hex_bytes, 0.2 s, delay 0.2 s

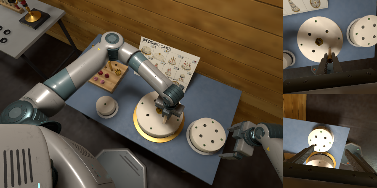R 375 820 142, -12 99 7, -48 0 -88, 128. L 106 867 295, 0 100 0, 88 0 -48, 17. Base. Camera 1116, -3 90 44, 100 3 0

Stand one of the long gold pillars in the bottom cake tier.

80080080080080080000080180C8E0800800800ECE800800800
